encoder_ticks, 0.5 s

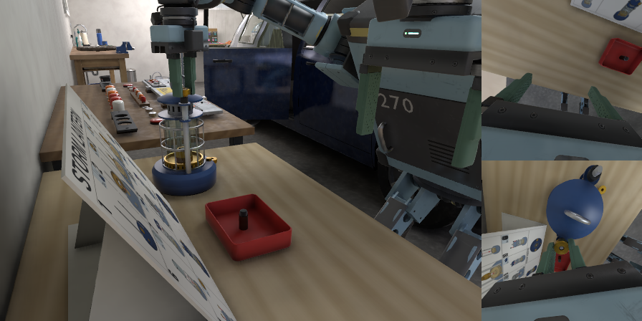R joints 150 30 -114 81 -64 87 109, 576 -199 233, 0 0 -100, -90 -44 0, 25. L joints 131 49 -79 107 -77 106 -119, 476 242 238, 0 0 -100, 0 -100 0, 110. Torso joints 371. Base. Camera 808 465 349, -45 -82 -36, -88 48 0
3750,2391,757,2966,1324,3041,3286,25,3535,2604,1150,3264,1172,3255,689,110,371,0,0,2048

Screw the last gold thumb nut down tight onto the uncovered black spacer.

3755,2386,758,2960,1329,3053,3290,43,3535,2604,1150,3264,1172,3255,689,110,371,0,0,2048
